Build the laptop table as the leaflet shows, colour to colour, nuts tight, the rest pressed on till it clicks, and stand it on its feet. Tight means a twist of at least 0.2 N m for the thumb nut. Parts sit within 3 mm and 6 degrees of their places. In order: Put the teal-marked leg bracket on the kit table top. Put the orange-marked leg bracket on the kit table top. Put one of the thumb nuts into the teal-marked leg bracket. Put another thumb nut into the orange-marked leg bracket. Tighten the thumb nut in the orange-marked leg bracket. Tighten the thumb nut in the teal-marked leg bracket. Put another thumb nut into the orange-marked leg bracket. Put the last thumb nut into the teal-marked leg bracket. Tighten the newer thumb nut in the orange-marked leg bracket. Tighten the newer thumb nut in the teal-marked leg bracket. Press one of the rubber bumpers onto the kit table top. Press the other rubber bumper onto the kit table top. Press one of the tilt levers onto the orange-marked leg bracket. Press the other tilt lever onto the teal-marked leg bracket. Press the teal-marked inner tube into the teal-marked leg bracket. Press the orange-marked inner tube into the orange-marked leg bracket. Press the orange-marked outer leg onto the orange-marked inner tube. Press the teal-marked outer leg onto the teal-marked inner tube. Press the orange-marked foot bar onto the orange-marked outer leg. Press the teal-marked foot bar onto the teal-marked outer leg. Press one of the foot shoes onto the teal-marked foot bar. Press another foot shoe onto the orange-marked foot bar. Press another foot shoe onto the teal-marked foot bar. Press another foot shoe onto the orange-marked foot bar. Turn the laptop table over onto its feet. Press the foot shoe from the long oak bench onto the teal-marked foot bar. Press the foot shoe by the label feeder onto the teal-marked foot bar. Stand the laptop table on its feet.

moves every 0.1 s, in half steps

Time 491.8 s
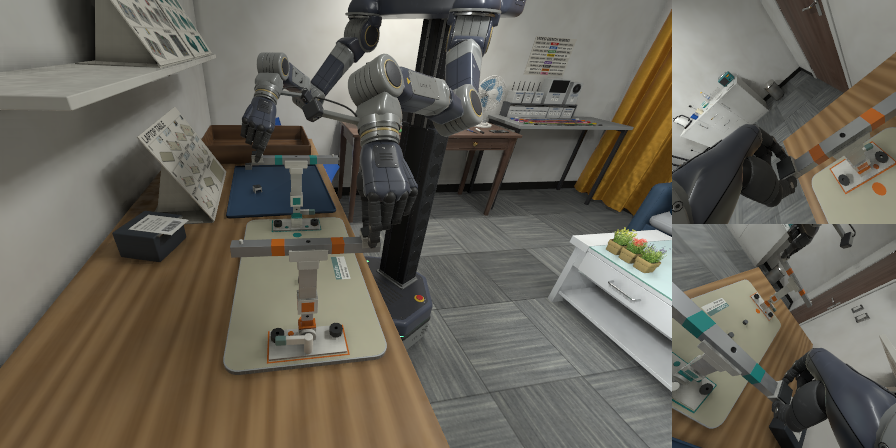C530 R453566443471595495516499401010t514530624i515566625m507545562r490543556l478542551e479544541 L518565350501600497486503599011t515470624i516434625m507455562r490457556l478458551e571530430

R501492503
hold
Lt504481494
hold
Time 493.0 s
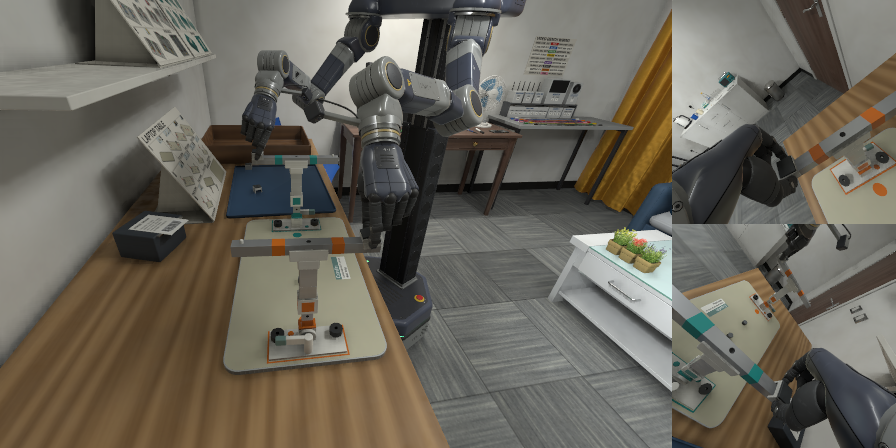C530 R453565443470595494516499401010t515530624i515566625m507545562r490543556l478542551e479544541 L518565350500600497486503599011t517470624i516434625m507455562r490457556l478458551e571531430

L503508504
L503504504
L502504505
L502504505
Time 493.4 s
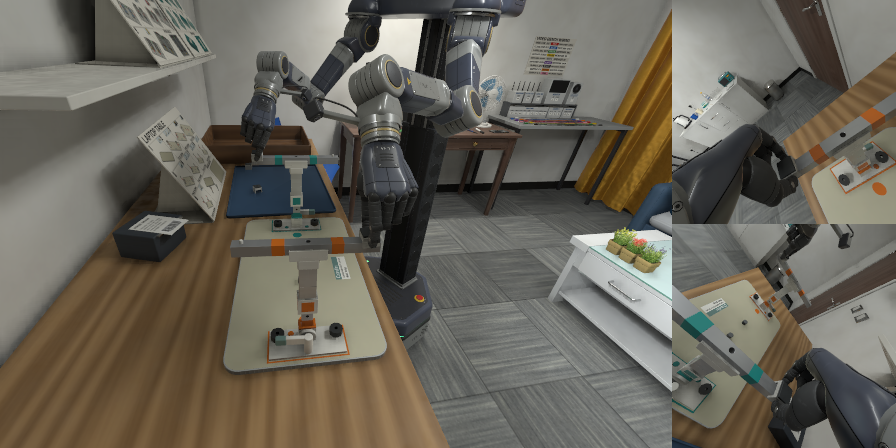C530 R453565443471595495516499401010t515529624i515566625m507545562r490543556l478542551e479544541 L518565350501600497486503599011t517470624i516434625m507455562r490457556l478458551e571531430

hold
Lt501481494
hold
L503504504
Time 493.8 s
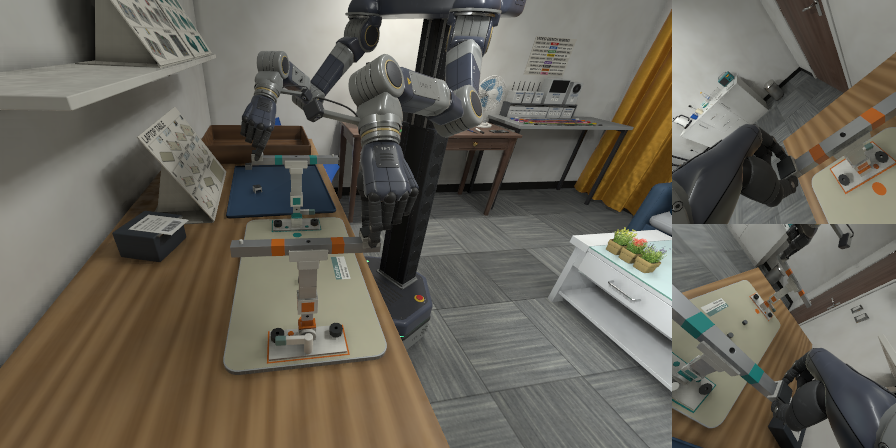C530 R453565443471595495516499401010t515529624i515566625m507545562r490543556l478542551e479544541 L518565350501600497486503599011t517470624i516434625m507455562r490457556l478458551e571531430

hold
hold
R501502503 L503508504
R501504503t501515496i502485496 L504512505t500485496i501516495
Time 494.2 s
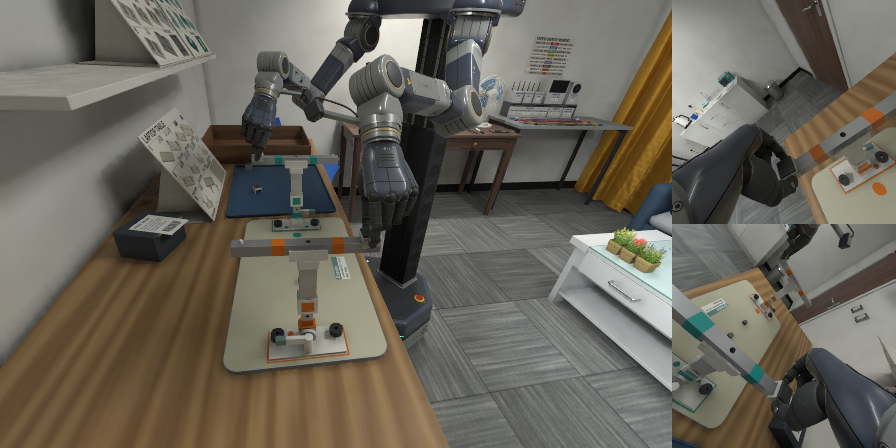C530 R453566443471595494516499401010t515529624i515566625m507545562r490543556l478542551e479544541 L518565350500600497486503599011t517470624i516434625m507455562r490457556l478458551e572531430

Rt501505499i501495499 Lt500495499i500505499
Rt500499500i500501500 Lt500501500i500499500
Rt500498500i500502500 Lt500502500i501498500
Rt500497500i500503500 Lt500503500i501497500
